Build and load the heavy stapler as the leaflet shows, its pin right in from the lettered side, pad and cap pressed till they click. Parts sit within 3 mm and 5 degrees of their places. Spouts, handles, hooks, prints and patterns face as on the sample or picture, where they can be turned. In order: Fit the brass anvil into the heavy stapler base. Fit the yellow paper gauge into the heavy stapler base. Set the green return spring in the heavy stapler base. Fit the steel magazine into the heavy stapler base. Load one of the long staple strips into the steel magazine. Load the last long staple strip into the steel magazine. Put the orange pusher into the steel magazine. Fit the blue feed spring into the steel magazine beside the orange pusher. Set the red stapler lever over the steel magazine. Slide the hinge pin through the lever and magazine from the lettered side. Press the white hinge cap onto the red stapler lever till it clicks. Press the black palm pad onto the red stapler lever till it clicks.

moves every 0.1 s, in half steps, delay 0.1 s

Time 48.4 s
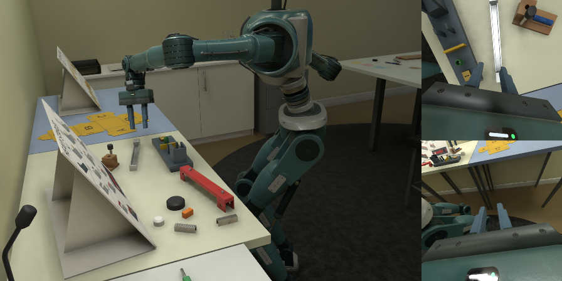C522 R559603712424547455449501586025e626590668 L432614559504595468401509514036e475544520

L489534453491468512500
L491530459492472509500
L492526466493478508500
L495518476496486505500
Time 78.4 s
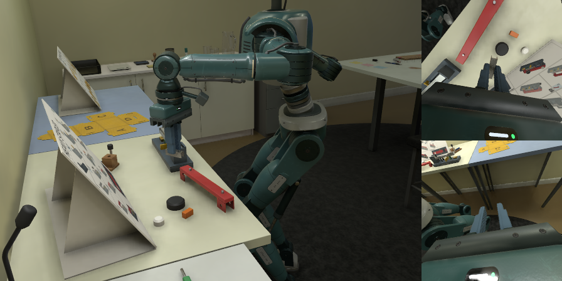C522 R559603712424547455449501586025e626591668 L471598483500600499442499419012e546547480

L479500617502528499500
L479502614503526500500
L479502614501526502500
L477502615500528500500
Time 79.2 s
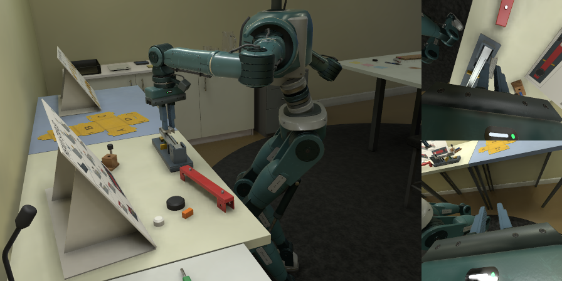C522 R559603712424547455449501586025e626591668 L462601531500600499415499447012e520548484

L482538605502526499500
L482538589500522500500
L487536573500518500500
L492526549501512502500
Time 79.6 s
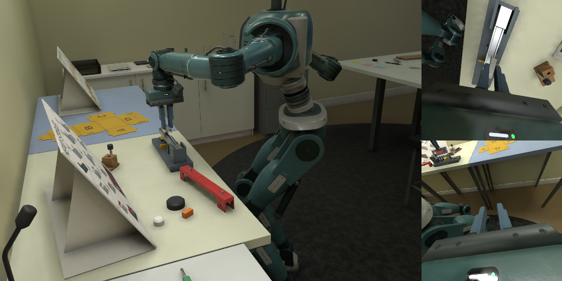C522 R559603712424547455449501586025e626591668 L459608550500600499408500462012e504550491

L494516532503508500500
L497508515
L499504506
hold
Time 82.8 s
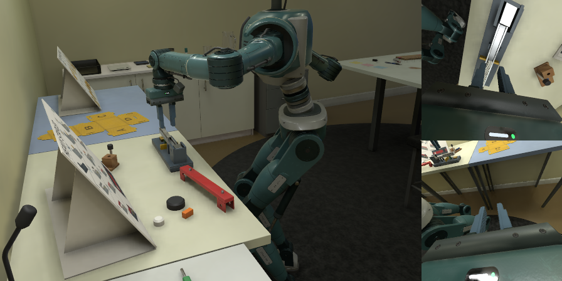C522 R559603712424547455449501586025e626591668 L460605545500600500414500449027e511549487

L515490431498460501500
L513492432497462500500
L513494432499462498500
L513496432500460500500
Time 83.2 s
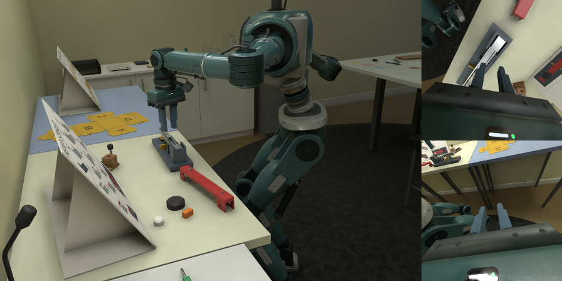C522 R559603712424547455449501586025e626591668 L463603530500600499432500427027e522548483

L513498432500460500500
L515500433500462500500
L516500432498462501500
L516500432498462501500
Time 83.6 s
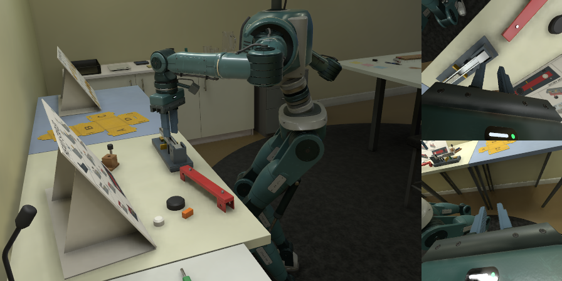C522 R559603712424547455449501586025e626591668 L466603516500600500456500410027e533547481

L513500432500462500500e541504494
L513500432500460500500e535504496
L513500432500460500500e533502497
L513498432498462501500e532500499
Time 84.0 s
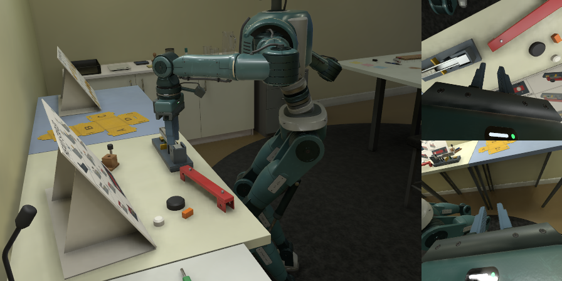C522 R559602712424547455449501586025e626591668 L469603502500600500483500401027e542547480

L515500433500462500500
L516500432499462498500
L516502432499462498500
L515506433498462501500
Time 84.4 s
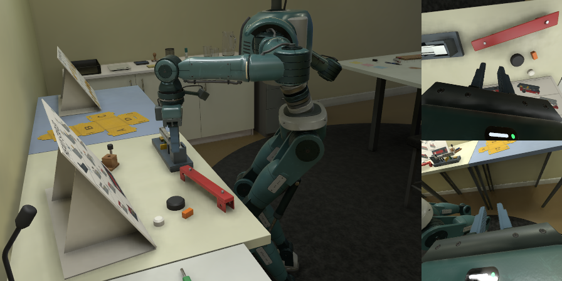C522 R559603712424547455449501586025e626591668 L472603488501600500511500401027e547547480

L513512435498460501500
L513520435500460500500
L514530436500462500500e507504500
L514540436498462501500e504504499
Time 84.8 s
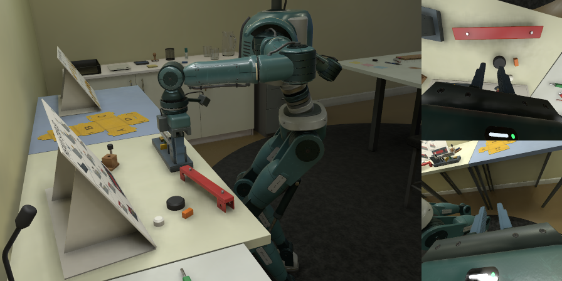C522 R559603712424547455449501586025e626591668 L475606474500600501539500408027e549547480

L514550439498462501500e499504498
L512556440500462500500e490502497
L512556446500466500500e489502498
L509550453498470501500e489500498
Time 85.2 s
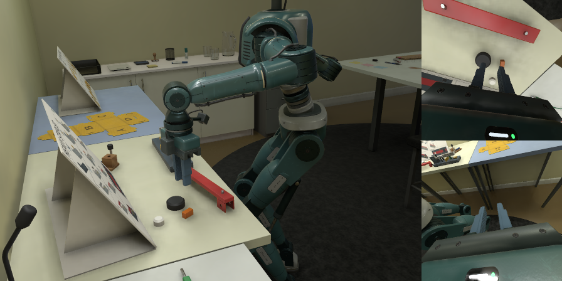C522 R559603712424547455449501586025e626591668 L477617461500600501563500422027e548547480

L508538464498476501500e489502498
L505524476498484501500
L503514488500492500500
hold
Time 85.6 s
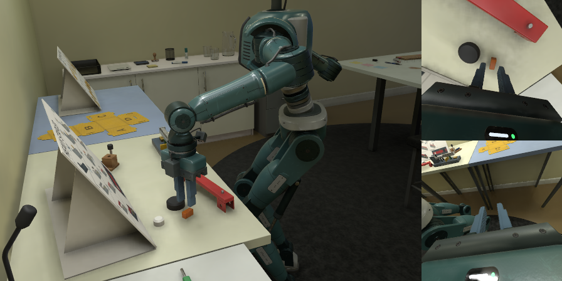C522 R559603712424547455449501586025e626591668 L479624455500600500574500432027e546548480

hold
L500500500
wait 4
L500508500
L501516502
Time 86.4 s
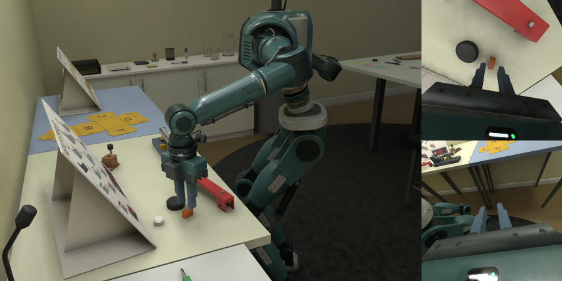C522 R559603712424547455449501586025e626591668 L479624454500600500574500433027e546548480

L501522502
L501522502
L500520500
L498514501
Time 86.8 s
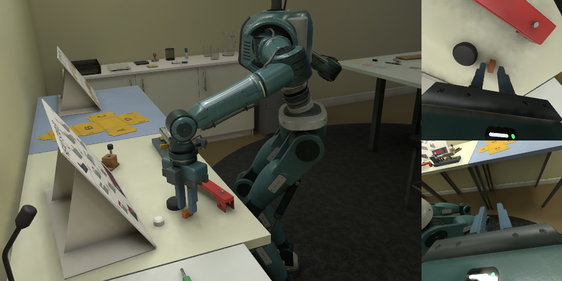C522 R559603712424547455449501586025e626591668 L479629455500600500574500433027e544548480

hold
hold
L502500499500500500482
hold
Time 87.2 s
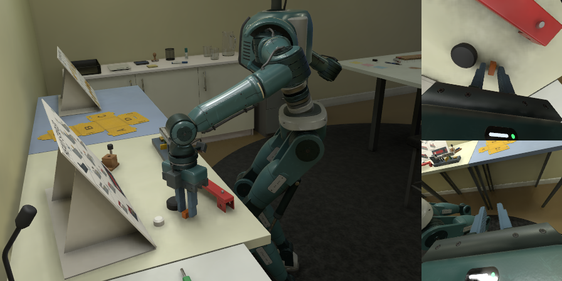C522 R559603712424547455449501586025e626591668 L479630455500600500574500433026e544548480

hold
hold
hold
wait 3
L498484501
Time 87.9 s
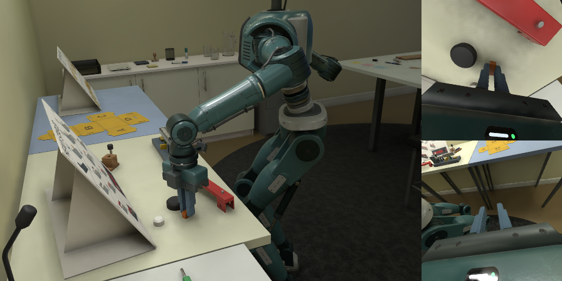C522 R559603712424547455449501586025e626591668 L479630454500600500574500433012e544548480

L500466503
L498444514500508500500
L495430526500518500500
L490426540500530500500e520500500
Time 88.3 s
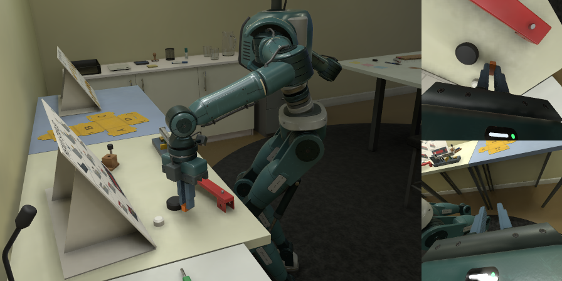C522 R559603712424547455449501586025e626591668 L479622456500600500571500430012e548547480

L491430547500536500500e516504501
L489434551500538500500e510506500
L490440553500538500500e504502499
L488450557502540499500
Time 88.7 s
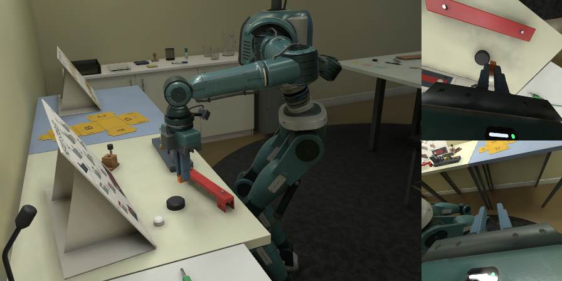C522 R559603712424547455449501586025e626590668 L477607466499600500551500414012e551548480

L486460558502540499500
L486472558502538499500
L488480560500538500500
L489490561500538500500
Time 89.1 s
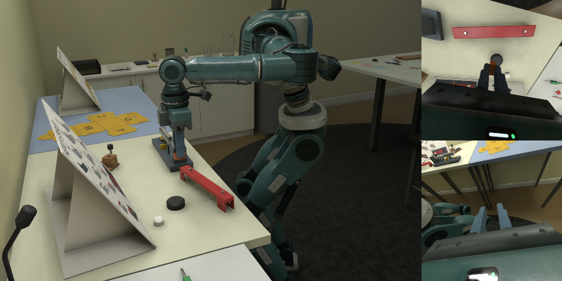C522 R559603712424547455449501586025e626590668 L474599478500600500525500403012e549547480

L487496563500538500500
L487500563502538499500
L486500564502540499500
L487500563502540499500
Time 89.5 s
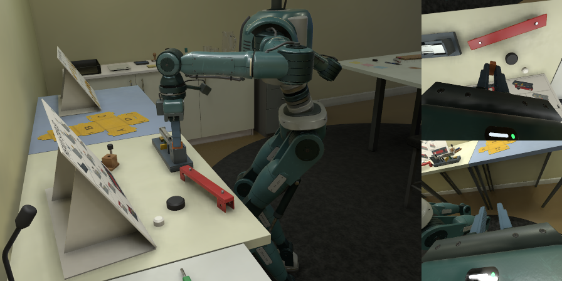C522 R559603712424547455449501586025e626590668 L472598491500600500497500400012e545547480

L487500563500538500500
L487500563500538500500
L487500563501538502500
L487500563502538499500
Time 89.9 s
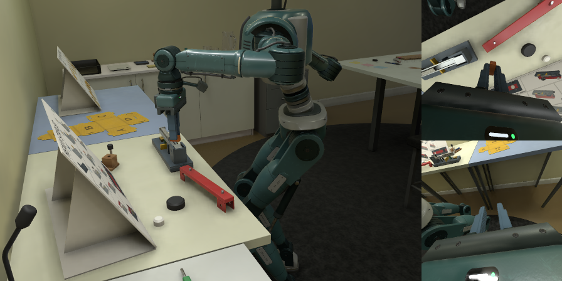C522 R559603712424547455449501586025e626590668 L469598505500600500469500405012e539546480

L487502563502538499500
L486502564500540500500
L487504563501538502500
L487508563501538502500
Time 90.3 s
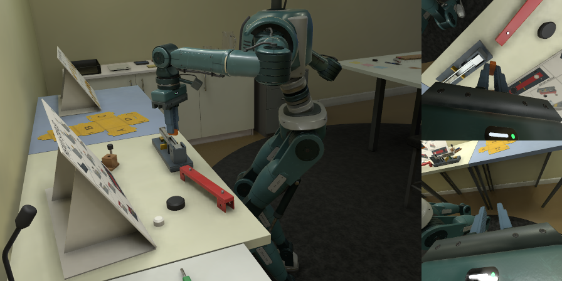C522 R559603712424547455449501586025e626590668 L467598518500600500443500418012e531547481

L488514560502538499500
L488520560500540500500
L489524561500538500500
L489530561500538500500
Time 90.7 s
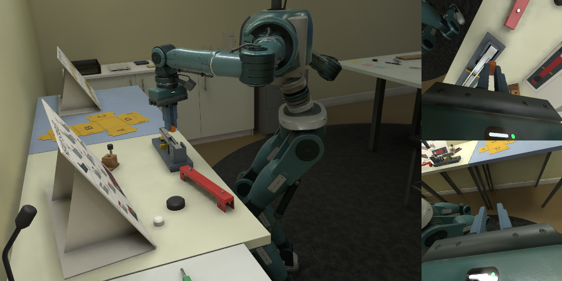C522 R559603712424547455449501586025e626590668 L464602530500600500423500437012e521548483

L488534557500538500500
L490534550502534499500
L492528542502526499500
L495520529500518500500
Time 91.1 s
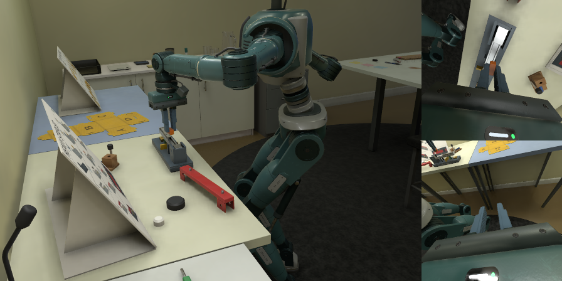C522 R559603712424547455449501586025e626590668 L462608542501600500409500458012e512550487

L496512518501512502500e483498508
L499506508
hold
L500500500500500500500
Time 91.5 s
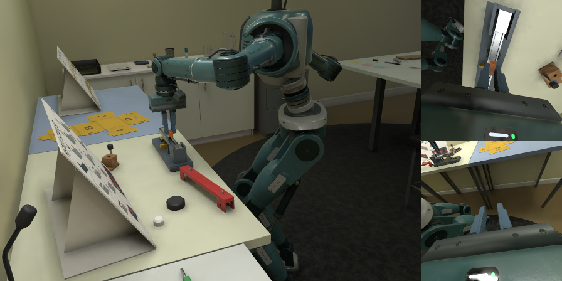C522 R559603712424547455449501586025e626590668 L462611545500600500406500465012e510550488

hold
hold
L500500500
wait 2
L502508496
L504516492
L504522495
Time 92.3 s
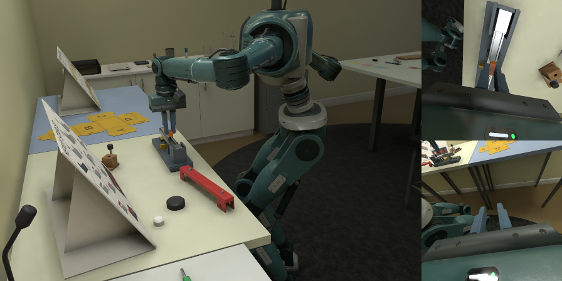C522 R559603712424547455449501586025e626590668 L462612545500600500406500465012e510550487

L502520499
L498516501
L498512501498500501500
L498508504
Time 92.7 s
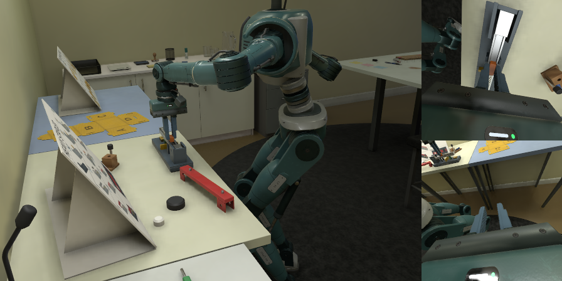C522 R559603712424547455449501586025e626590668 L462616544500600500406500465012e510551488

L499506506
L498504504
L500504503
L500502500
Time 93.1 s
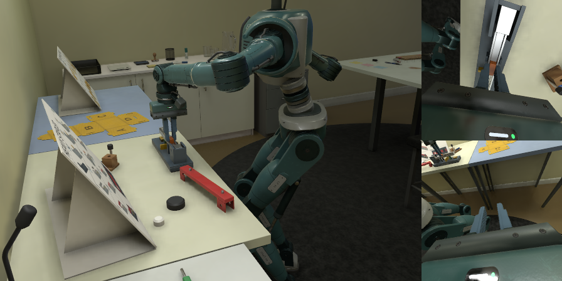C522 R559603712424547455449501586025e626590668 L462617545500600500406500465012e509551488

hold
hold
hold
L500500500500500500509
hold
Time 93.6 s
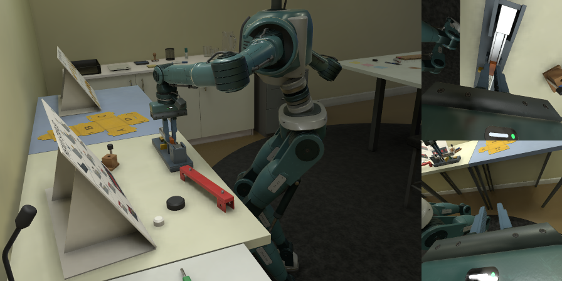C522 R559603712424547455449501586025e626590668 L462617545500600500406500465013e509551488

hold
hold
L500492500
L500478500
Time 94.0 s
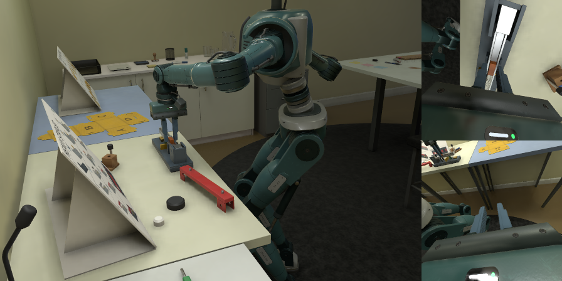C522 R559603712424547455449501586025e626590668 L462617545500600500406500465021e509551488

L490464500500498500505
L471454502500492500500
L443458501500482500500
L416474502500472500500
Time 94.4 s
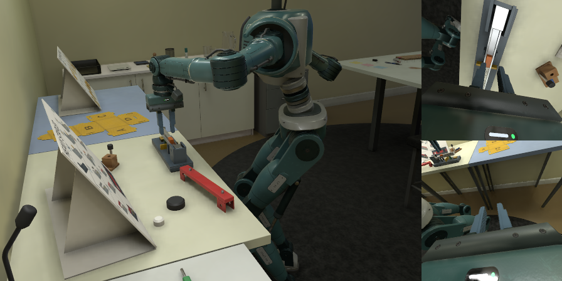C522 R559603712424547455449501586025e626590668 L456608545499600500409499459026e506550490

L400490501502466499500e438496537
L393496501500464500500
L392494500498464501500
L394494500500464500500
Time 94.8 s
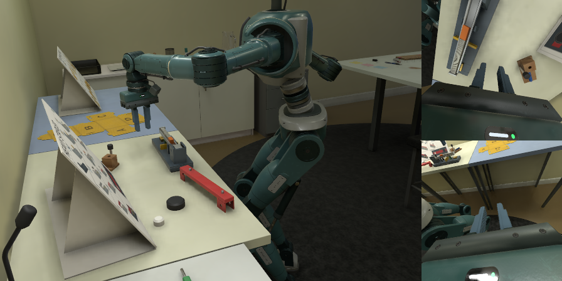C522 R559603712424547455449501586025e626591668 L434606545500600500422500438026e493550499

L394496500501464502500
L394498500500464503500
L400506494498464501500
L409518486498464501500
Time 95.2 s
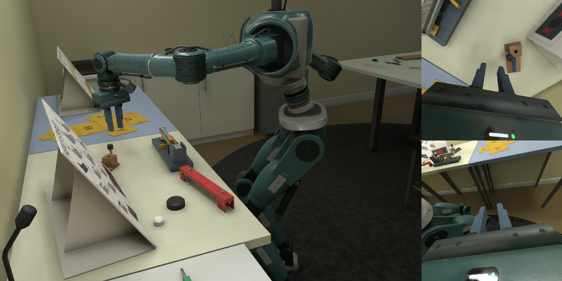C522 R559603712424547455449501586025e626591668 L412605545500600500440500420026e480550513

L428538472498464501500
L448558459498466501500
L469568453498470501500
L487566457498476501500
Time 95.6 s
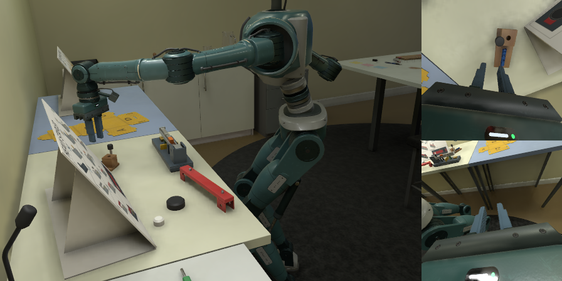C522 R559603712424547455449501586025e626591668 L400615538501600500462500408026e474555524

L498552464498484501500
L502536476500490500500
L500520487
L499508496
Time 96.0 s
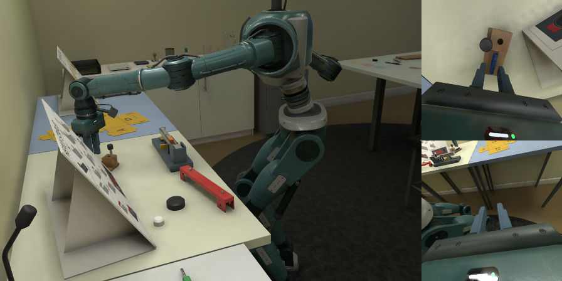C522 R559603712424547455449501586025e626591668 L400623533501600500470500405026e474559525

L499502498
hold
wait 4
L502510499501498502500
L500518497501496502500
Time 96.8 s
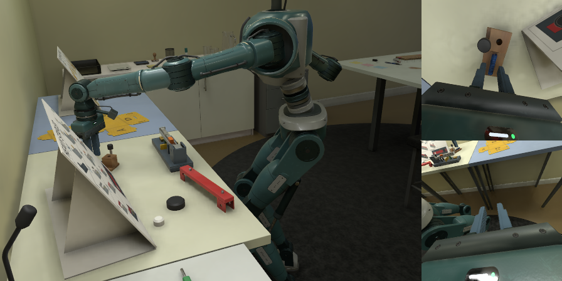C522 R559603712424547455449501586025e626591668 L400624533500600500470500405026e474559525

L500522497500496500500
L500518500
hold
L500502500
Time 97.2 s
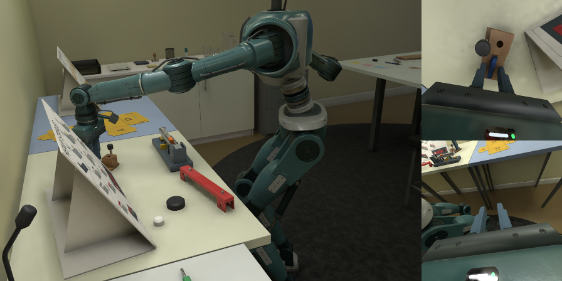C522 R559603713424547455449501586025e626591668 L400628532500600500471500404026e474561525

hold
L500500500500500500483
hold
hold
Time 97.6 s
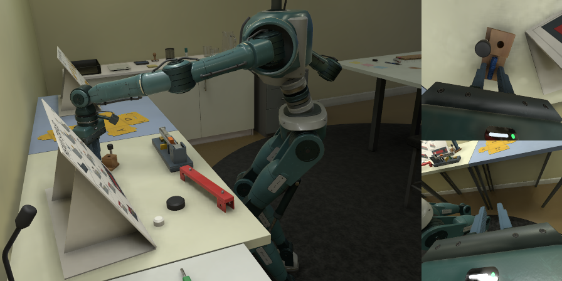C522 R559603712424547455449501586025e626591668 L400628532500600500471500404016e474561525

hold
hold
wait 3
L500486500
L498468504
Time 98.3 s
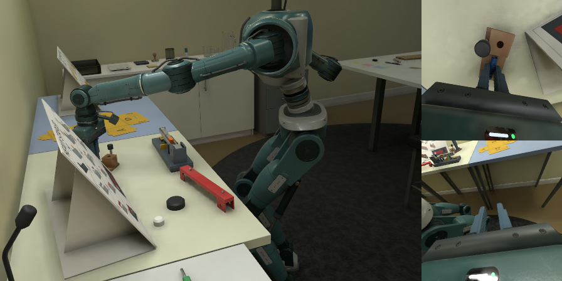C522 R559603712424547455449501586025e626591668 L400627532500600500471500404011e474560525

L493448520498506501500
L489440541500512500500
L482440569500518500500
L482448585500524500500
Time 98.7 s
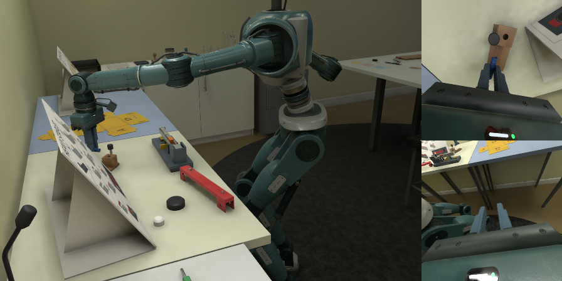C522 R559603712424547455449501586025e626591668 L398616540500600500465500406011e472555528

L500456583500532500500
L527464562500536500500
L562476528500536500500
L587488499500534500500e546486405
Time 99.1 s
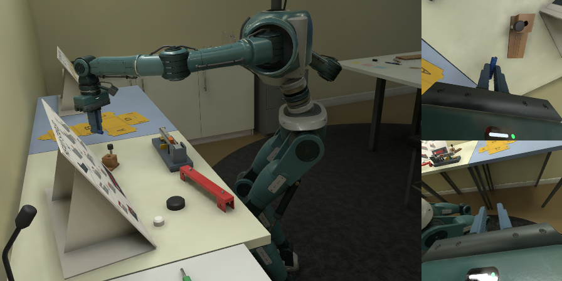C522 R559603713424547455449501586025e626591668 L403608553499600499443499418011e473552525

L601498478502532499500
L608504470502530499500
L607506466502528499500
L609506465502528499500
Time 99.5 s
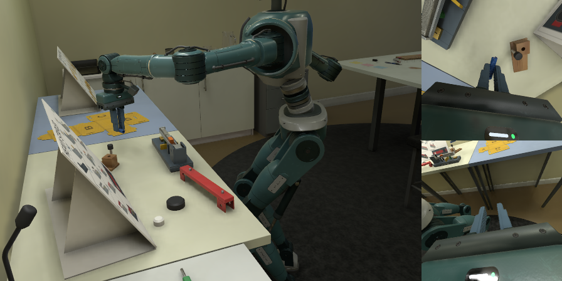C522 R559603712424547455449501586025e626591669 L425608548499600500426499433011e486551505

L609506465500528497500
L609506465500530497500
L607506466499530498500
L605506466500528500500
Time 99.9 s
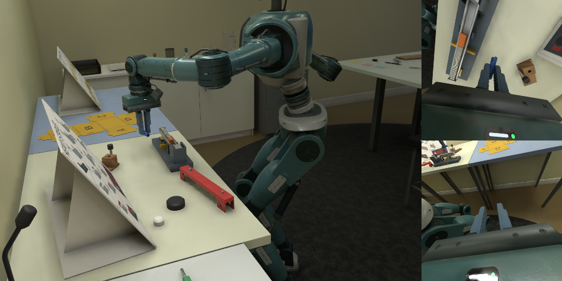C522 R559603712424547455449501586025e626591669 L447609541499600499414499450011e503550491

L593506470502524499500
L577504476500520497500
L555504483500514497500
L534502489499510498500
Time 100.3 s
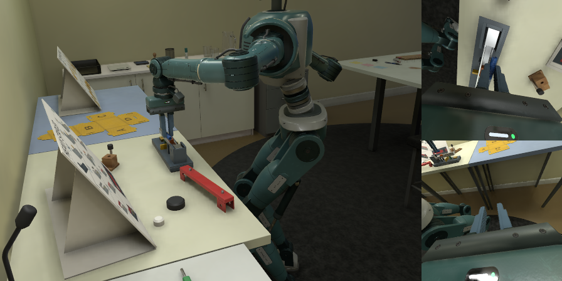C522 R559603712424547455449501586025e626591669 L463610536499600500407499463011e518550484

L518502494
hold
hold
hold
hold
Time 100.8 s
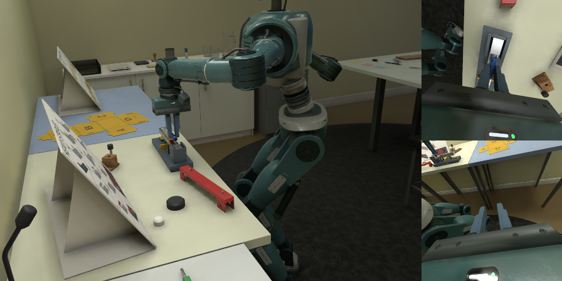C522 R559603712424547455449501586025e626591669 L465611535500600499406500465011e520550484

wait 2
L500500500493500498500
L500502500486500495500
L499504498482500493500
L500504497481500492500
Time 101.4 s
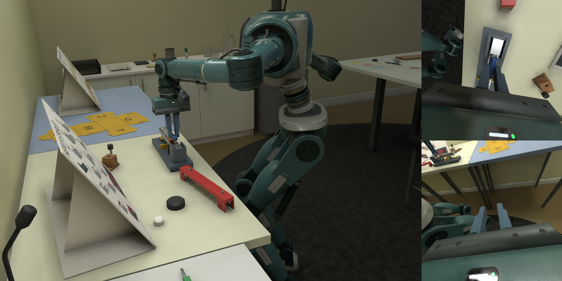C522 R559603712424547455449501586025e626591669 L465611535502600493406499465011e515550485

L502504496481500492500e465498514
L502506496482500493500
L500510497
L500516500496500498500
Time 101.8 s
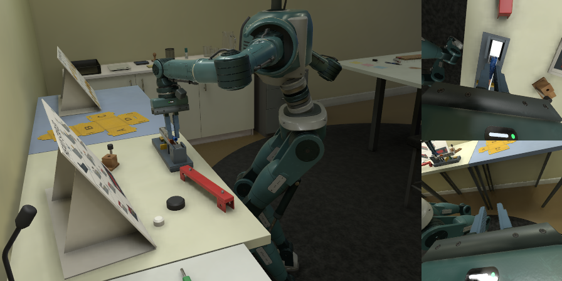C522 R559603712424547455449501586025e626591668 L465612534507598481406500465011e509550488

L499512506
L497506510501500502500
L497502510512500506500
L498504507522500509500
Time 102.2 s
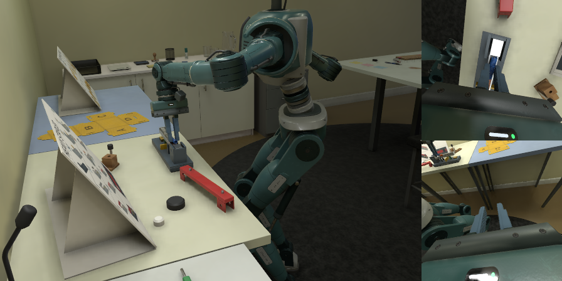C522 R559603713424547455449501586025e626591668 L465614536507598481406499465011e509551488

L498508501527500509500
L499510498527500509500
L502508493518500507500
L504506492
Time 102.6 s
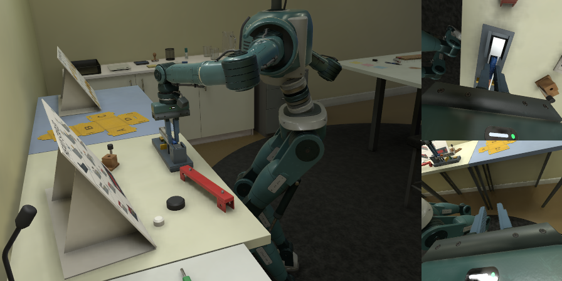C522 R559603712424547455449501586025e626591668 L465616536500600499406500465011e519550484

L502506496
L500506497
L500504500
L500502500
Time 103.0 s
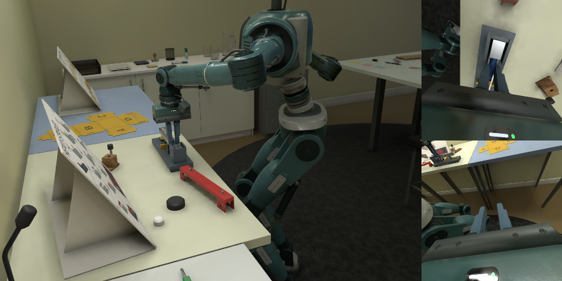C522 R559603712424547455449501586025e626591668 L465617535500600500406500465011e519550484

hold
hold
L500500500500500500509
hold
hold
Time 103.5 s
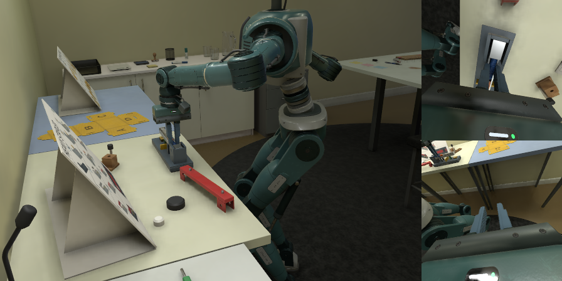C522 R559603712424547455449501586025e626591668 L465617535500600500406500465015e519550484

hold
L500498500
L500486500
L500470497500500500523
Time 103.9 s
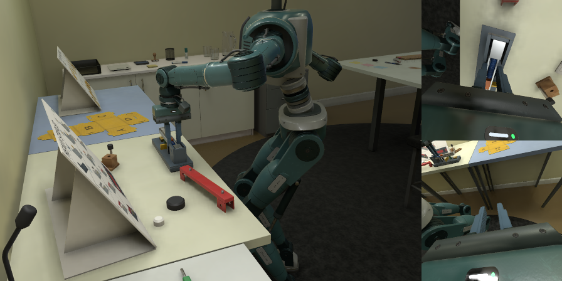C522 R559603712424547455449501586025e626591668 L465616535500600500406500465020e519550484

L507450482499498498500
L518440464495496496500
L530448434492492496500
L542466410490490493500
